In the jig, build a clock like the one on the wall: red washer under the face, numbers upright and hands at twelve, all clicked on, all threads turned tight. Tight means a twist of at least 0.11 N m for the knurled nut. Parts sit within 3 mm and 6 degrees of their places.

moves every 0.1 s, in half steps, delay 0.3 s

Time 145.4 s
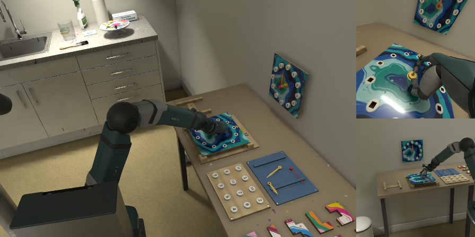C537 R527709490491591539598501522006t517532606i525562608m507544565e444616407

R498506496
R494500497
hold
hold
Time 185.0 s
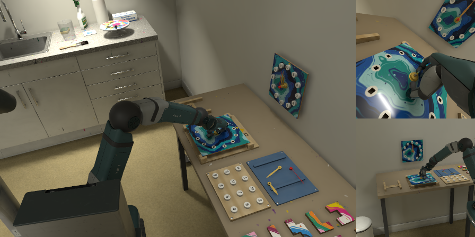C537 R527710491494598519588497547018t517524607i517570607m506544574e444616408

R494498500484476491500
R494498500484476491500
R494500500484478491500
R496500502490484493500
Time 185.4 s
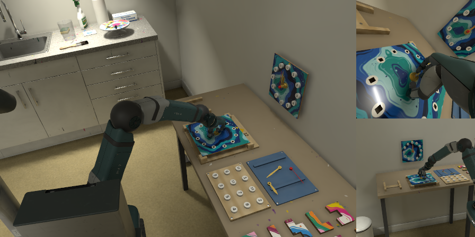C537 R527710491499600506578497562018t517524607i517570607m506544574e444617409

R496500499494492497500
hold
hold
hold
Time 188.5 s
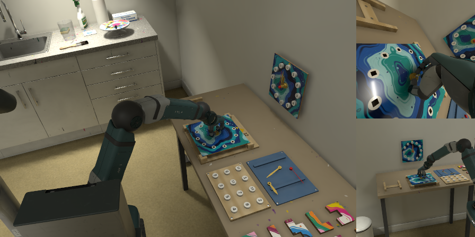C537 R527709491501600499572500569006t517532606i518563608m506544568e445618410

R496502496509514505500
R496502496509514505500t503513494i501484491m500500499
R494502497509514505500
R494502497509514505500t502514493i499483490m500500499
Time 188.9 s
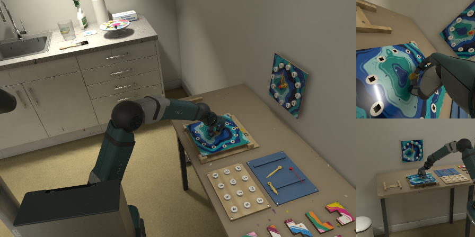C537 R527709491496600505579500562007t517532606i520563608m506544567e445618410

R496502496509516505500
R497502494510516507500t505515492i501481489m500501499
R494502497509514505500
R494502497509514505500t504516491i498481488m500500499
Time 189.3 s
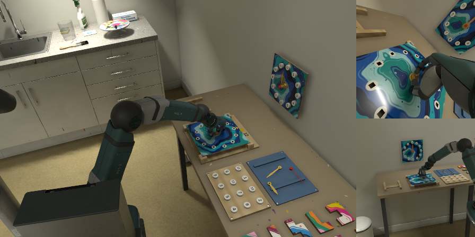C537 R527709491493599511584500554007t515532606i520563609m506544566e444617409

R496502496510514504500t506517491i500480487m500500499
R497502494510514504500
R498504493510514504500t509518490i502479486m500500499
R498504493512516505500
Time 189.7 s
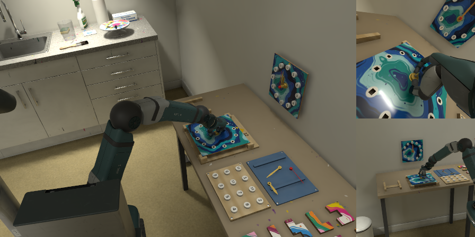C537 R527709491491598519590500545007t514532606i521563609m506545565e444617409

R497504494512516505500
R496504496510514504500
R496502496511514502500
R497502494511514502500
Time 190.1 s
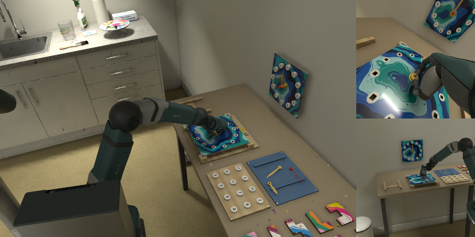C537 R527709491490596527594500535007t514532606i518563609m506545564e444616408

R497502494511512502500
R496502496509510503500
hold
hold
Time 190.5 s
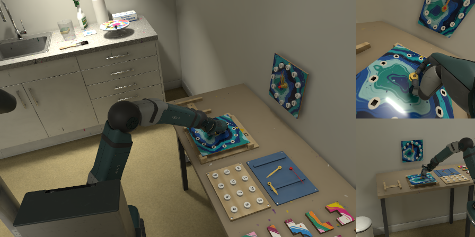C537 R527709491490593536596500526006t515532606i518562609m506545564e443616407

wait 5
Rt504510495i502489494
Rt500499500i500499500
Rt500498500i500502500
Rt500495501i500504500
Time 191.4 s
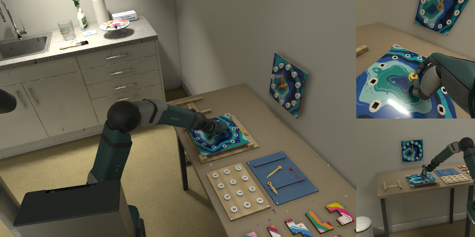C537 R527709491491591540597500523006t515532606i518562609m506545564e443616407

Rt500491502i499509500m500499503
Rt501494501i499508499m500499506
Rt502496500i499508499m500500506
Ri500501499m500500506
Rt502499499m500500505
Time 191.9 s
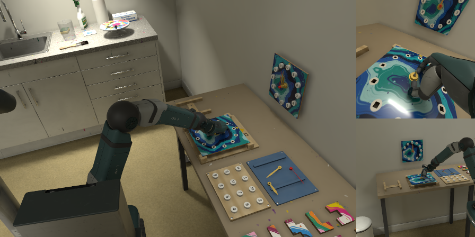C537 R526709491491591540597500522015t515526607i517568608m506544565e443616407

Rt501500500
Ri500498501m500500502
Rm500500501
Ri500499500m500500501
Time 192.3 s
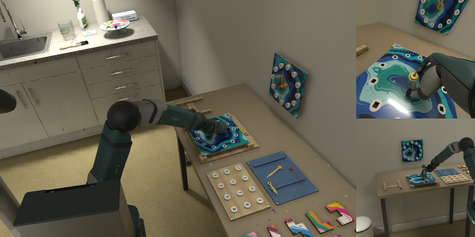C537 R527710491491591540597500522018t517524606i517571607m506544572e443616407

R497498500497496497500
R497498500493492496500
R497500500488486495500
R496500502484480491500
R496498502483478489500
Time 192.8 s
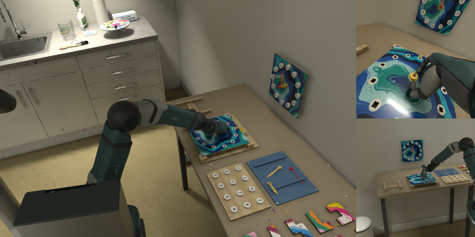C537 R527710491491592538597499524017t517524607i517569608m506544574e443616407

R496498502483478489500
R496498502483476489500
R496500502483476489500
R496498502484478491500
